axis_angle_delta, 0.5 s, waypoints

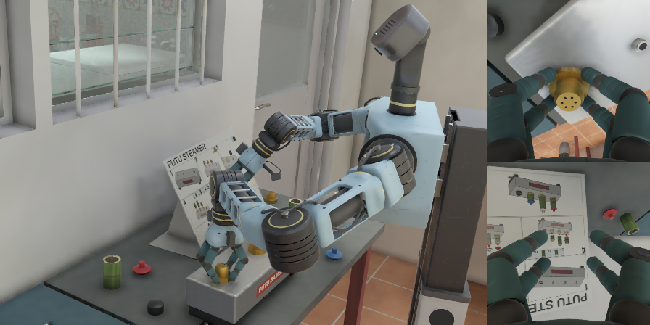R 475 -94 206, 55 14 -82, 2 98 18, 46, tips 19 -31 131, 19 31 131, -19 31 131, -19 -31 131. L 408 209 116, 0 0 -100, -79 -61 0, 25, tips 20 21 129, 19 -21 130, -19 -20 130, -19 20 130. Base. Camera 119 1395 826, 20 -92 -33, -97 -23 7

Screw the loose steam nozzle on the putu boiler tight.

right position: 0.0 -0.1 0.0; rotation: 0.99 0.14 0.01 0.1; gripper: 4.6; thumb: 0.0 0.0 0.0; index: 0.0 0.0 0.0; middle: 0.0 -0.1 -0.1; ring: 0.0 -0.1 0.0
left position: 0.0 0.0 0.1; rotation: -0.01 0.00 -1.00 54.3; gripper: 1.2; thumb: -0.1 -2.6 -1.2; index: 0.0 4.0 -2.6; middle: 0.0 4.0 -2.6; ring: 0.0 -4.1 -2.7
base: 0.0 0.0 0.0
